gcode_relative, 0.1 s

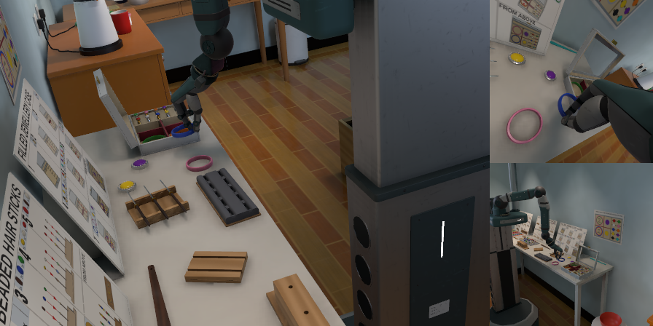R 386 334 79, -5 -4 -100, 72 69 -6, 0, tips 15 39 124, 16 54 125, 7 45 63. Base. Camera -838 514 615, 86 -21 -47, -30 -94 -14

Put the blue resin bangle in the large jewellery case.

G91 G1 X0.0 Y0.0 Z0.0 A-0.1 B0.2 C-0.1 S0.5
